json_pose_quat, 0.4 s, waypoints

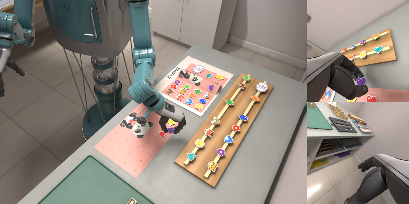R 457 -121 171, 0 0 -100, 100 0 0, 96, tips 15 -12 123, 21 106 124, 4 106 125. L 391 501 57, 0 1 -100, 32 -95 -1, 21, tips 16 -26 124, 21 -60 125, 4 -64 125. Base. Camera 915 604 781, -65 -22 -73, -32 95 0
{"right": {"position": [0.457, -0.121, 0.171], "rotation": [0.000, 0.707, 0.707, -0.001], "gripper": 0.096, "thumb": [0.015, -0.012, 0.123], "index": [0.021, 0.106, 0.124], "middle": [0.004, 0.106, 0.125]}, "left": {"position": [0.391, 0.501, 0.057], "rotation": [0.004, -0.987, -0.162, 0.001], "gripper": 0.021, "thumb": [0.016, -0.026, 0.124], "index": [0.021, -0.060, 0.125], "middle": [0.004, -0.064, 0.125]}, "base": [0.000, 0.000, 0.000]}

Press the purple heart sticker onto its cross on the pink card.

{"right": {"rotation": [0.000, 0.707, 0.707, 0.000]}, "left": {"position": [0.432, 0.453, 0.018], "rotation": [0.000, -0.987, -0.158, 0.001], "gripper": 0.006, "thumb": [0.015, -0.030, 0.124], "index": [0.021, -0.057, 0.124], "middle": [0.004, -0.061, 0.124]}}
